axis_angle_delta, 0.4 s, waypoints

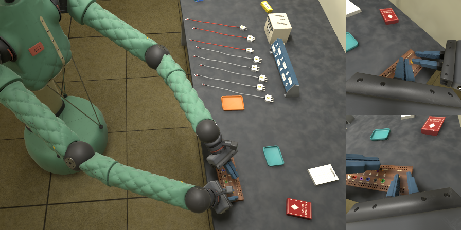R 1170 -171 831, 45 62 -64, 81 -59 0, 20. L 1145 -110 869, 72 -23 -65, -31 -95 -1, 2. Camera 1191 -701 2075, -27 49 -83, 88 48 1

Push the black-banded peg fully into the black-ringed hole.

right position: 0.0 0.0 -0.7; rotation: 0.99 0.16 -0.02 0.2
left position: -3.3 0.5 -0.2; rotation: -0.45 0.89 0.07 0.4; gripper: 0.0
